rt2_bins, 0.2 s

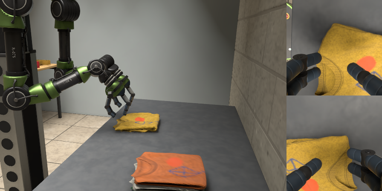R 440 -73 890, 14 3 -99, -99 -3 -14, 36, tips 0 -27 145, 12 26 147, -12 26 147. L 435 80 890, 14 -3 -99, 99 -3 14, 36, tips 0 27 145, 12 -26 146, -12 -26 146. Base. Camera 677 -1136 1268, -11 96 -26, 99 12 1

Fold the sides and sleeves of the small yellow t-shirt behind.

0 123 128 116 128 128 130 183 128 128 128 128 128 128 128 128 128 124 128 116 128 126 124 183 128 129 129 128 127 129 128 127 129 128 128 128
